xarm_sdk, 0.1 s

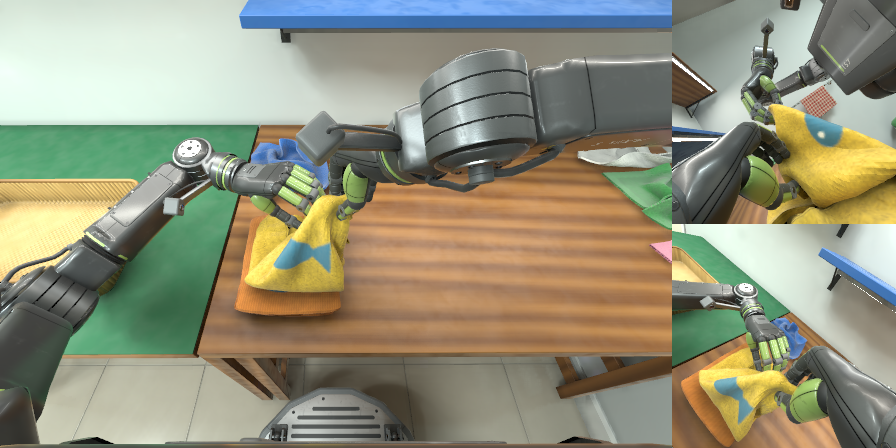R 356 -7 194, -6 19 -98, 94 34 0, 1, tips 15 42 122, 16 59 125, 4 58 125, -12 53 122, -27 54 109. L 404 49 110, -29 -69 -66, 25 61 -75, 32, tips 15 -23 125, 21 -70 125, 4 -70 125, -12 -71 121, -27 -73 109. Base. Head 0 52. Camera 98 0 490, 62 0 -78, 0 -100 0
right.set_servo_cartesian([356.3, -6.7, 194.3, 179.7, -11.6, 110.0])
right.set_gripper_position(10)
right.move_thumb(14.8, 42.3, 122.2)
right.move_index(16.3, 58.8, 124.7)
right.move_middle(4.3, 57.9, 125.5)
right.move_ring(-12.2, 52.7, 122.0)
right.move_little(-27.2, 54.0, 108.9)
left.set_servo_cartesian([404.3, 49.3, 109.8, -131.2, -0.2, 157.7])
left.set_gripper_position(286)
left.move_thumb(14.9, -23.1, 124.7)
left.move_index(20.9, -70.3, 125.0)
left.move_middle(4.1, -70.5, 125.1)
left.move_ring(-12.3, -70.8, 121.3)
left.move_little(-27.5, -73.0, 109.0)
base.move(0.0, 0.0, 0.0)
head.move(-0.1, 51.5)

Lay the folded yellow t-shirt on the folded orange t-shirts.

right.set_servo_cartesian([356.2, -6.5, 194.4, 179.7, -11.6, 110.0])
right.set_gripper_position(0)
right.move_thumb(20.1, 75.1, 103.2)
right.move_index(20.2, 36.9, 115.3)
right.move_middle(4.3, 46.4, 119.7)
right.move_ring(-12.2, 53.2, 121.8)
right.move_little(-27.1, 53.9, 108.9)
left.set_servo_cartesian([403.3, 46.7, 110.6, -132.1, -0.1, 157.8])
left.set_gripper_position(287)
left.move_thumb(15.0, -23.1, 124.7)
left.move_index(20.9, -70.4, 124.9)
left.move_middle(4.1, -70.7, 125.1)
left.move_ring(-12.3, -71.4, 121.4)
left.move_little(-27.4, -72.8, 108.9)
head.move(0.1, 51.5)
